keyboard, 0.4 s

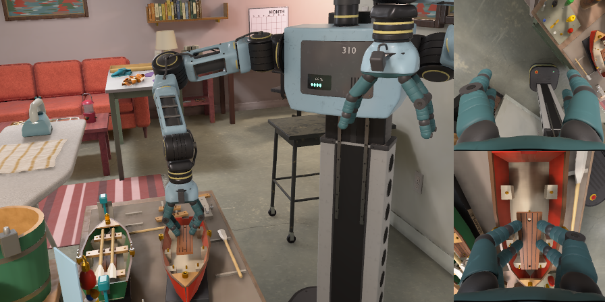R -134 563 1054, 0 100 -1, 100 0 8, 21, tips 19 -19 130, 19 19 130, -19 19 131, -19 -19 130. L 255 209 726, 0 100 0, -84 0 54, 112, tips 19 66 131, 19 -66 131, -19 -66 131, -19 66 131. Base. Camera 678, -1 32 95, 100 4 0

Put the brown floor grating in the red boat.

R> f8 x15
